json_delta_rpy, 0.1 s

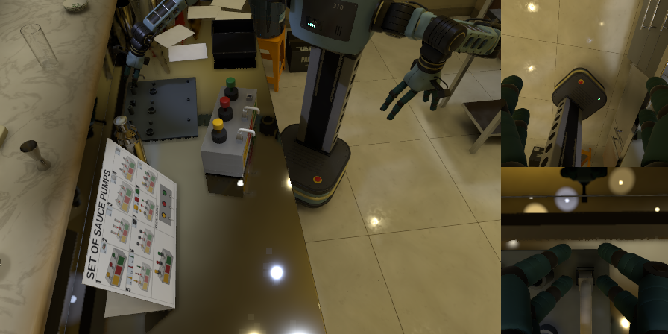R 499 -694 57, 29 -37 -88, -79 -61 0, 24, tips 18 -20 131, 19 20 131, -19 20 131, -19 -20 131. L 422 379 338, 0 0 -100, 73 -69 0, 112, tips 19 66 131, 19 -66 131, -19 -66 131, -19 66 131. Base. Camera 1259 367 1000, -52 -31 -80, -51 86 0

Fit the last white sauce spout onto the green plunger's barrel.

{"right": {"grip": 0.13}}
